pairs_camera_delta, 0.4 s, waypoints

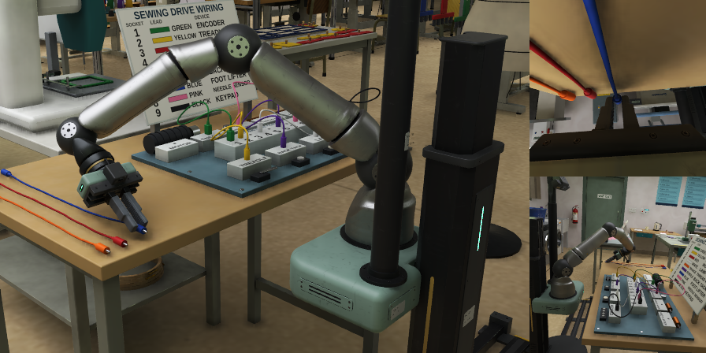R -240 86 1241, 59 74 -32, 68 -25 69, 13. Base. Camera 539, 1 -94 -34

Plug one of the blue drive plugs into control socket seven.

position x=+53 y=-134 z=-52 rotation rx=+8.9 ry=+2.9 rz=+9.9 grip=-13 | base forward=+0 left=+0 turn_left=+0.0
